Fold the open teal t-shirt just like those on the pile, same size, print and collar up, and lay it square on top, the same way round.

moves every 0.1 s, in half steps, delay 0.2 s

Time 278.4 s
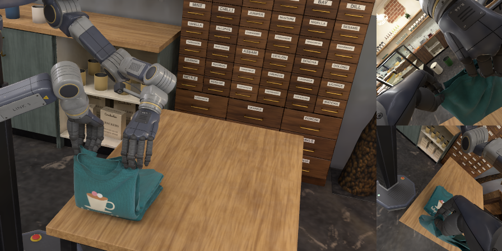C527 R440655497495598482525519595000t516545622i520558626m503556625r488551622l472553609e372629461 L476654488494598479525522594000t516458622i522443625m504444625r488449622l472447609e454626589

R502514513498500501500 L501514512497500499500
R502514513 L502514513497500499500
R503512515497500499500 L501512516
R502510518497500499500 L501510519498500501500
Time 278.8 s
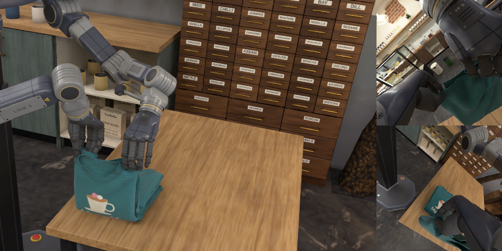C527 R441657498495598481525519595000t516545622i520558626m503556625r488551622l472553609e373630462 L476657489494597478525523594000t516458622i522443625m504444625r488449622l472447609e453628591

R503508522496500501500 L504508524496500501500
R506508527 L506506527496500501500
R507506532496500501500e521494498 L506506530497500502500
R505504533496500501500 L508506533497500502500
